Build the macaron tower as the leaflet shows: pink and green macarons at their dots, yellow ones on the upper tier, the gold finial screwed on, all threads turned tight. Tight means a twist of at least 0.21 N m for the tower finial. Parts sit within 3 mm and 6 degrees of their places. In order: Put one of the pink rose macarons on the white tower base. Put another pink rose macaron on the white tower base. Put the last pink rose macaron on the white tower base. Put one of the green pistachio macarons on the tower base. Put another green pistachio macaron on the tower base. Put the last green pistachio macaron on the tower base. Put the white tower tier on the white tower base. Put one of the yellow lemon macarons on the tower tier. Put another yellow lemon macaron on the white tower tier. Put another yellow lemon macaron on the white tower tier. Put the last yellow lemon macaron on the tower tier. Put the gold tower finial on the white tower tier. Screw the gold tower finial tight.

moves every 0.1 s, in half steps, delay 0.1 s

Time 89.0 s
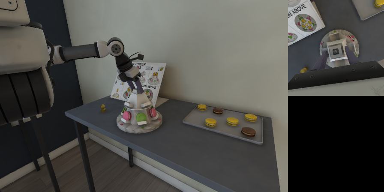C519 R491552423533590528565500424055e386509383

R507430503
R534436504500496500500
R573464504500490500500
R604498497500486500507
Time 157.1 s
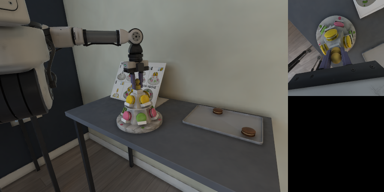C519 R491549423500600500589500546029e406491392

R498500498498614502500
R498500498498614502500
R498500498500614502500
R498500498500614502500e501526506
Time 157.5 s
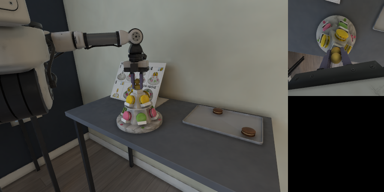C519 R491549423501600500595499469029e406496393

R498500498500614502500
R496500497499614504500
R496500497499616504500
R496500497499616504500
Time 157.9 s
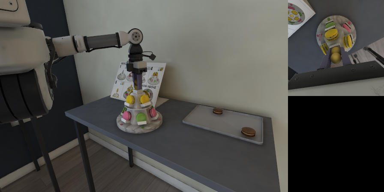C519 R491549423501600500545499411029e406500394

R496500499500614502500e499524504
R496500499500614502500
R496500499500614502500
R496500499500614502500
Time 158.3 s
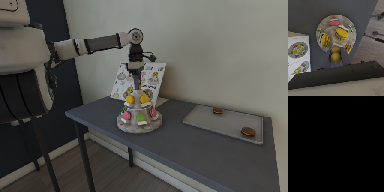C519 R491549423501600500468500405029e406505395

R496500501500614502500e500486498
R498500502500614502500
R498500502500614502500
R498500502500614502500
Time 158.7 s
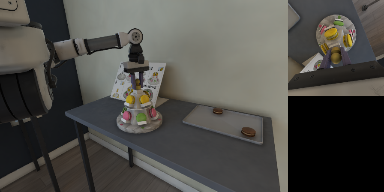C519 R491549423501600500410501456029e406504395

R498500502500600502500
R498500502500560502500
R500500502500524502500
hold
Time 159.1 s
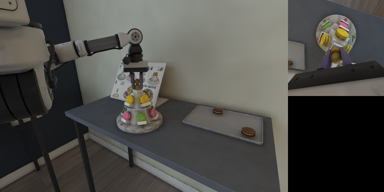C519 R491549423501600500402501520029e406507395

hold
R500500502500498502513
hold
hold
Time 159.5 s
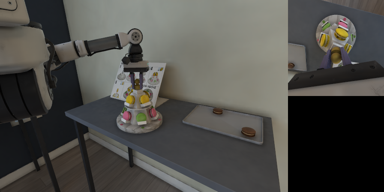C519 R491549423501600499402501522029e406507395

hold
hold
hold
R500498498500498500500
R500498500500468500500
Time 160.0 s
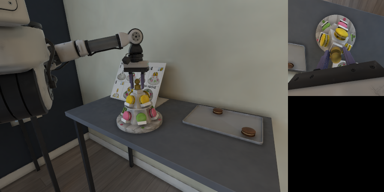C519 R491549423500600500402500522042e407506395

R500500500502426500500
R500500500502396500500
R498500500500386500500
R500500500500386498500
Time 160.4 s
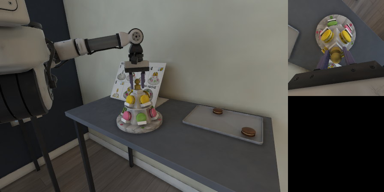C519 R491549423500600500404500470042e407504395

R500500500502386498500
R500500500502386500500
R500500500500384500500
R500500500500384498500
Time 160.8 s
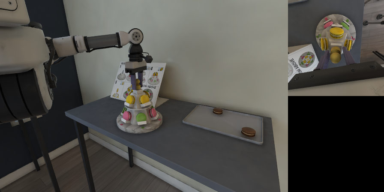C519 R491549423500600500454500411042e406500394

R500498500502386498500
R500500500502386498500
R500500500500386498500
R500500500500386498500
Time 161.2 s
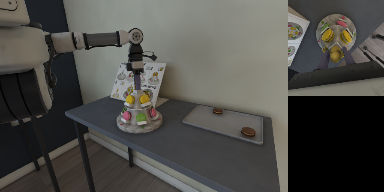C519 R491549423500600500531500405042e406496393

R498498502500386500500
R500498502500386500500
R500500500500386500500
R500500500502386498500
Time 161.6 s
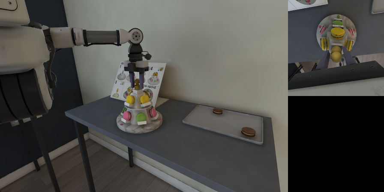C519 R491549423500600499590500456042e406491392

R500500500502386498500e501488496
R500500500502386498500e500502500
R500500500500384500500
R500500500500384500500e502498500
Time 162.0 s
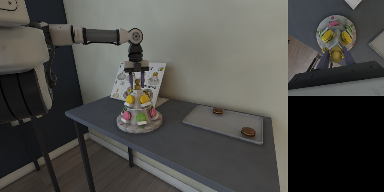C519 R491549423500600500595500532042e407488391

R500498500500386500500e500504502
R500500500500386498500
R500500502502388498500
R500500500502416500500
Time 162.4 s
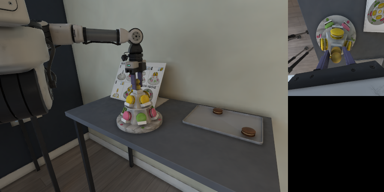C519 R491549423500600500543500590042e407487391

R500500498500460500500
hold
R500500502500500500460
R500500500500500500460
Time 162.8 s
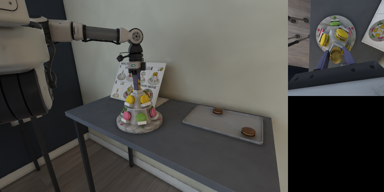C519 R491549423500600500517500599042e407484390

R500500500500500500460
hold
R500500500500500500490
R500500500500500500490
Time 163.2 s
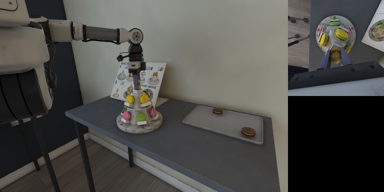C519 R491549423500600500517500599029e408484390

R500500500500502500490
R500500500500532500500
R500500500498574500500
R500500500498604502500e494534511
R500500498498612502500
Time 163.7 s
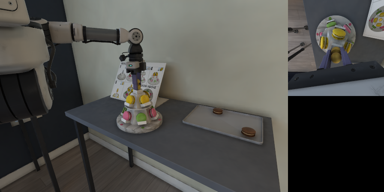C519 R491549423500600500547500588029e407485390

R500500498500614502500
R500500498498614502500
R500500498498614502500
R498500498498614502500
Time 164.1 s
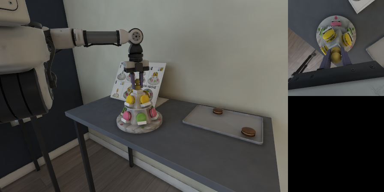C519 R491549423500600500596500529029e406492392

R498500498498616502500e499532508
R498500498498616502500
R498500498498614502500
R498500498500614502500
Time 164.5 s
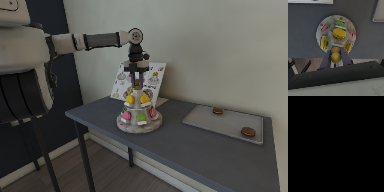C519 R491549423501600500588499452029e406498394

R498500498500614502500
R496500497500614502500
R496500497500614502500
R496500497499614504500e501522504
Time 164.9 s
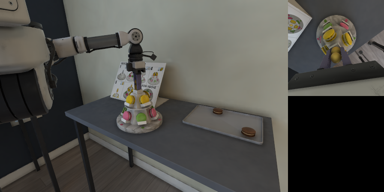C519 R491549423501600500528500404029e406501394

R496500497499614504500
R496500499500614502500
R498500500500614502500
R498500500500614502500e500484498
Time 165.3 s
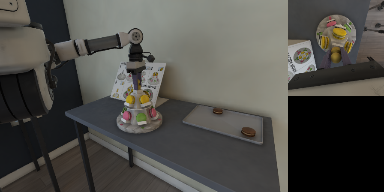C519 R491549423501600500451500413029e407505395

R498500500500614502500
R498500500500614502500
R498500500500614502500
R498500500498614502500
